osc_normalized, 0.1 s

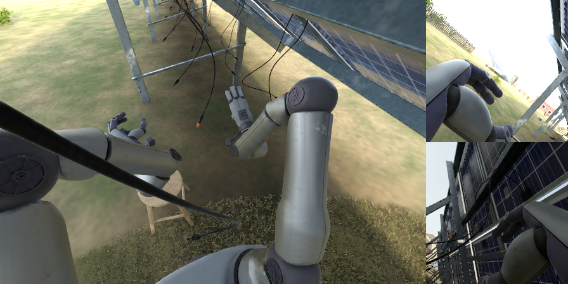R 600 -347 1030, 94 -25 -22, 27 20 94, 67, tips 16 10 137, 26 93 139, 5 94 138, -16 95 134. L 568 57 1071, 92 -38 -8, -38 -89 -24, 47, tips 17 -23 136, 26 -88 138, 5 -85 137, -11 -30 86. Camera 44 -30 1444, 63 -26 -73, -38 -93 0

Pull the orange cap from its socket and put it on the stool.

[0.038, -0.003, -0.096, -0.134, -0.010, 0.058, -0.28, 0.000, 0.000, 0.000, 0.000, 0.000, 0.000, 0.000, 0.000, 0.000, 0.000, 0.000, 0.000, 0.084, -0.051, -0.092, 0.071, 0.001, -0.138, -0.16, 0.001, 0.035, 0.000, -0.002, -0.010, -0.001, 0.000, -0.017, 0.000, 0.000, -0.003, 0.008]
